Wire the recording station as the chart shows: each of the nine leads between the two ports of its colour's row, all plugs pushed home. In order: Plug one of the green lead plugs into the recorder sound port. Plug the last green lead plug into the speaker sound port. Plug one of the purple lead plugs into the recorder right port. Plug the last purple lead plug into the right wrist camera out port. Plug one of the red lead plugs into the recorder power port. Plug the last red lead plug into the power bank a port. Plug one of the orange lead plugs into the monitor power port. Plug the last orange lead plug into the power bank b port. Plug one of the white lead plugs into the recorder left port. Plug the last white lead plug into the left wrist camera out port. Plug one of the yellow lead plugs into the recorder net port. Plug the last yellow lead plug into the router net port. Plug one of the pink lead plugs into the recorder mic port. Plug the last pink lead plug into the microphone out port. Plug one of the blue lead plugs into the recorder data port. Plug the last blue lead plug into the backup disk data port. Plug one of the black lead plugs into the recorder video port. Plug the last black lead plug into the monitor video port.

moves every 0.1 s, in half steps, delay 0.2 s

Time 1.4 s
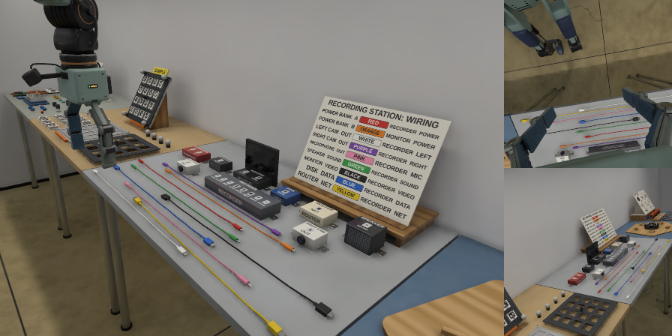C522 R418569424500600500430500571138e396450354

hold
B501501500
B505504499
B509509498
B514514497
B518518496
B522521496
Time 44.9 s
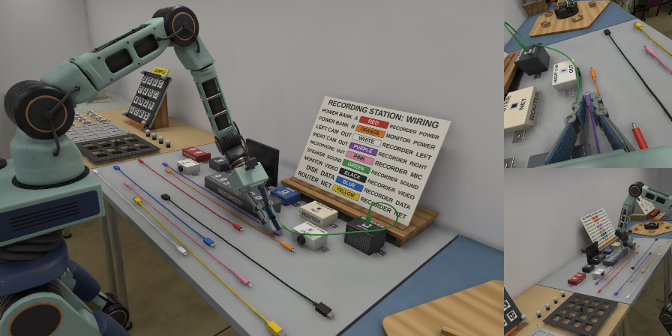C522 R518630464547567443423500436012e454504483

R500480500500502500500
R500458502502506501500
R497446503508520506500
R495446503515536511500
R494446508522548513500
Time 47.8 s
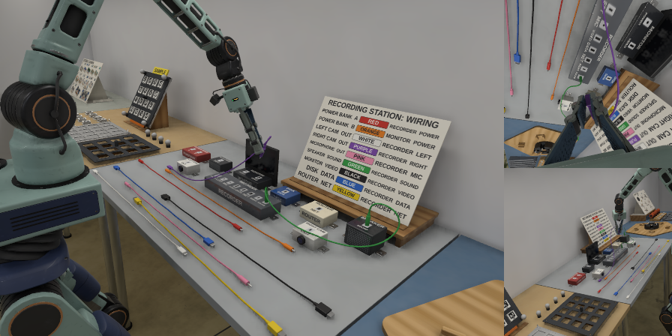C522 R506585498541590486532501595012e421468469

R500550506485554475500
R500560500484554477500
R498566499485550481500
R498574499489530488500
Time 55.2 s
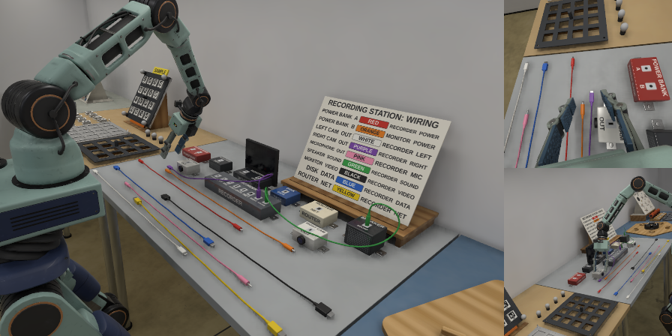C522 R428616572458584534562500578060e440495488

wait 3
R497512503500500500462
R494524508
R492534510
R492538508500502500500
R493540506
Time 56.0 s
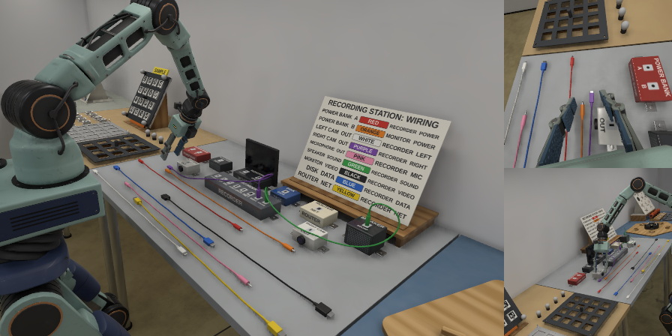C522 R427619573458584534562500578044e441498490

R495538505
R497530505
R499518502
R500510500
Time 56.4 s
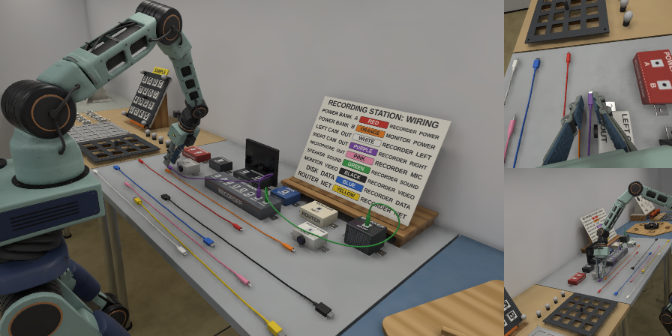C522 R425627574458584534563500578022e442504493

R500506500
R500504500
hold
R500500500500500500478
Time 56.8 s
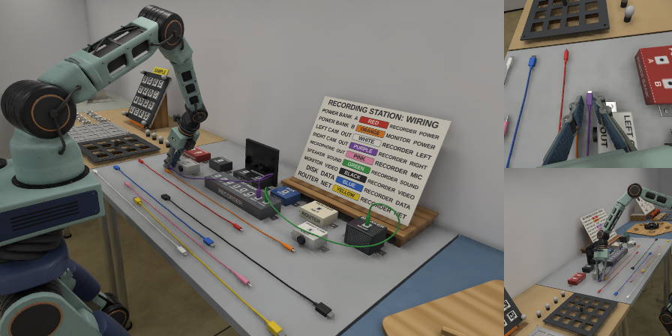C522 R425629574458584534563500578022e443505494

hold
hold
hold
hold
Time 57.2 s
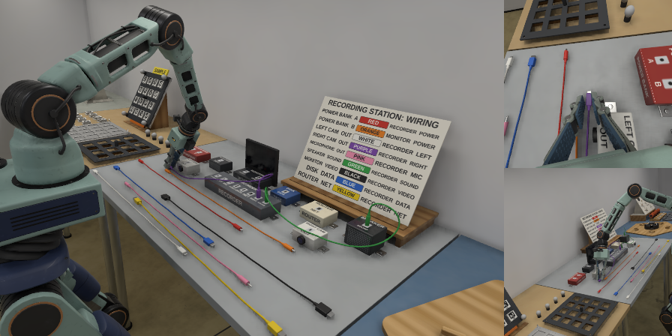C522 R425630574458584534563500578013e443505494

hold
hold
hold
R501480498
R506456492498500499500
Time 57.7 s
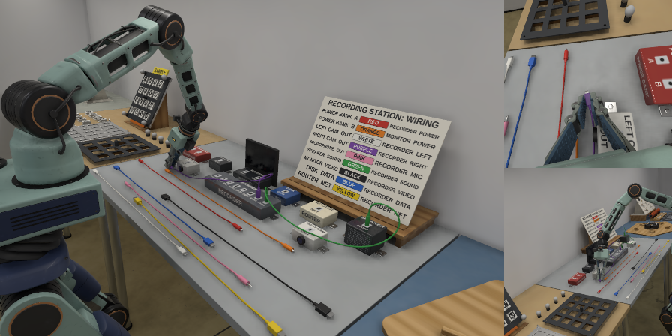C522 R425630574458584534563500578012e443505494

R518434481495502495500
R531424467491502490500
R547424447486502487500
R562428433484502484500
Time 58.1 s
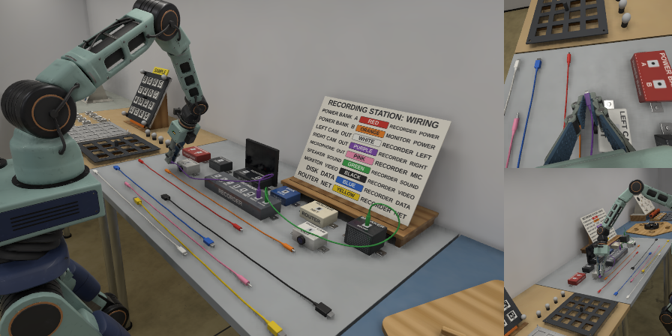C522 R428619571461586533564500577012e438493489

R574438424481502480500e466440461
R579446418480502478500
R580456414478504479500
R580464414476504477500
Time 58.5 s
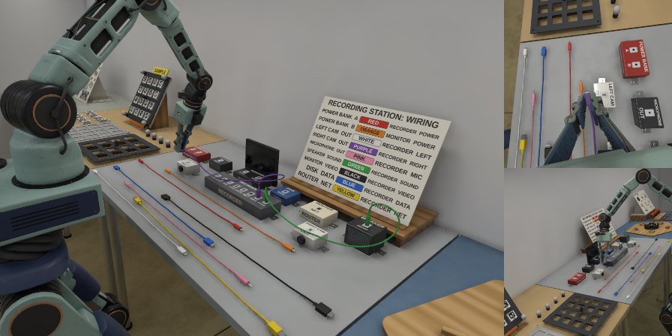C522 R442604557474593524565499576012e430480480

R581470414475504475500
R583472413475504475500
R585474411475504475500
R585478411473504474500
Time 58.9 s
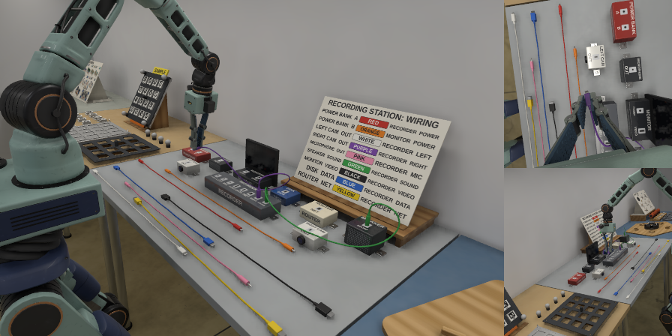C522 R460596538491599509568500574012e424473476

R583482411473504474500
R583484411473504474500
R585484411473504474500
R585484413473504474500
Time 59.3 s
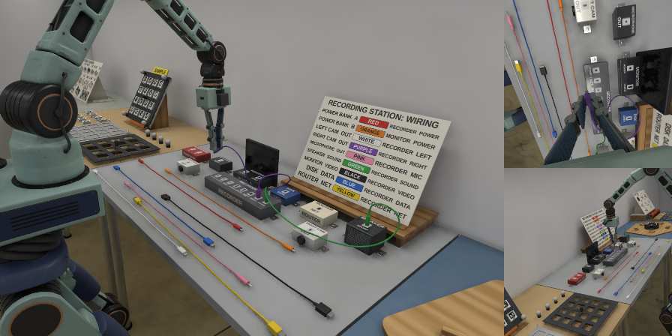C522 R479591519509599491570500572012e421471475

R585484411473506474500
R583486411473506474500
R587488410473504474500
R587488410473504476500
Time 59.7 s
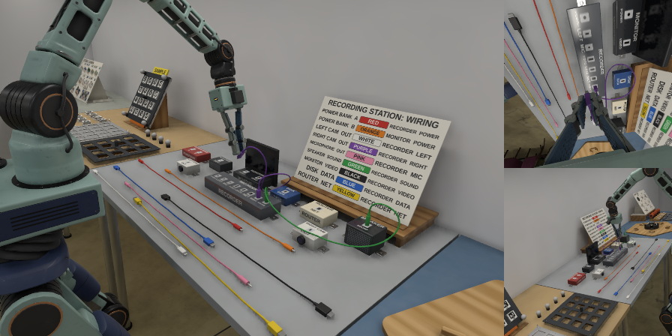C522 R497587499526592472573500569012e421473478

R587490410473504476500
R585492411474502478500
R585496411474502478500
R585504411476504479500e535548532
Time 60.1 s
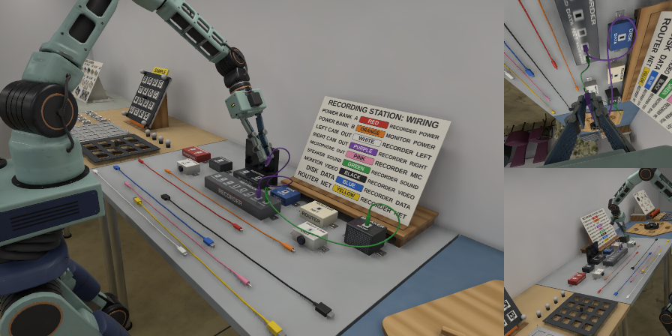C522 R516585480540579454575500566012e424479484

R583520413479502481500
R577540421479502483500
R549574451482502484500
R519602485484500485500
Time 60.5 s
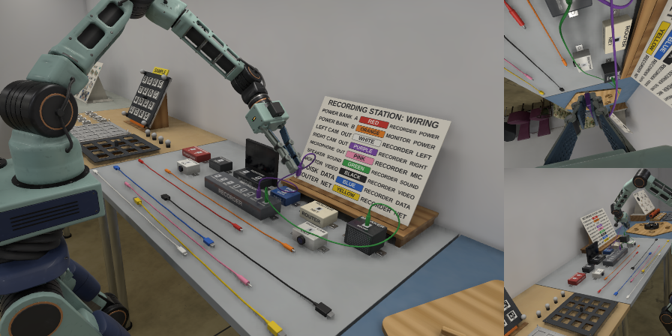C522 R534588461549564441577500564012e433493492

R503604497489498490500
R500586502
R500562500
R500542500
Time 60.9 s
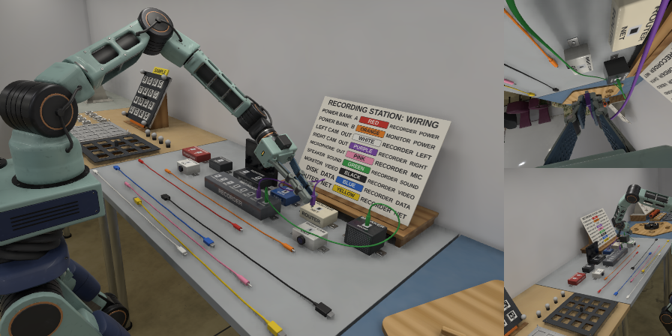C522 R539607456553554435578500563012e436514503

R500526500
R500514500
R498508500
hold
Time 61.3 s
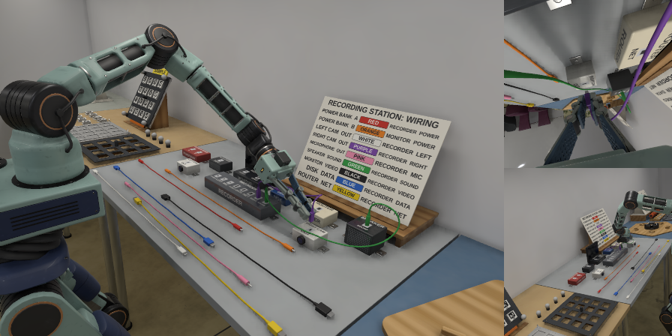C522 R539615456552555435578500563012e438518503

hold
hold
hold
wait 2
R500508500496498499500
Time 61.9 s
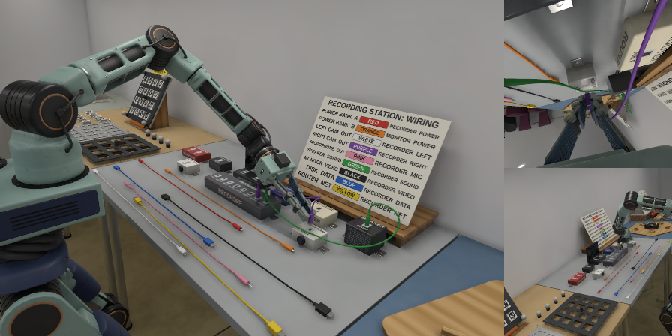C522 R539616456552555435578500563012e438518503

R501516498496496499500
R502516500
R500510500
R499510502
